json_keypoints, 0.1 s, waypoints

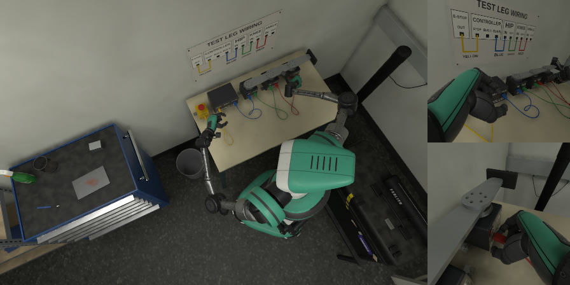R 506 -546 47, 52 -21 -83, -25 -96 9, 12, tips 13 29 124, 14 70 125, 6 43 71, -10 40 63, -21 39 57. L 534 2 203, -16 -75 -64, -84 44 -31, 13, tips 15 -27 124, 15 -67 125, 6 -43 74, -10 -40 66, -22 -39 60. Base. Camera 61 390 1620, 28 -16 -95, -66 -75 -6
{"right": {"points": [443.5, -520.6, 145.6, 510.5, -530.2, 45.2, 502.4, -561.5, 48.0], "thumb": [13.5, 29.2, 124.0], "index": [14.4, 70.5, 125.5], "middle": [6.3, 42.7, 71.4], "ring": [-9.8, 40.3, 62.6], "little": [-21.2, 39.4, 57.3]}, "left": {"points": [553.7, 92.3, 279.6, 520.2, 9.1, 198.1, 547.8, -5.3, 208.1], "thumb": [15.1, -27.3, 123.8], "index": [15.0, -66.6, 125.5], "middle": [6.5, -43.5, 73.8], "ring": [-10.0, -40.0, 65.9], "little": [-21.6, -38.9, 59.8]}, "base": [0.0, 0.0, 0.000]}

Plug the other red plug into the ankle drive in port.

{"right": {"points": [442.6, -518.6, 145.1, 509.5, -529.8, 45.0, 502.0, -557.9, 47.4], "thumb": [13.7, 29.1, 124.0], "index": [16.0, 63.5, 124.5], "middle": [6.3, 42.9, 71.8], "ring": [-9.8, 40.2, 66.0], "little": [-21.3, 39.5, 59.2]}, "left": {"points": [553.0, 92.9, 279.5, 519.8, 9.6, 198.0, 548.0, -4.9, 208.2], "thumb": [14.6, -27.3, 123.8], "index": [14.8, -66.3, 125.4], "middle": [6.4, -43.6, 74.0], "ring": [-10.0, -40.1, 66.1], "little": [-21.4, -38.9, 59.8]}}
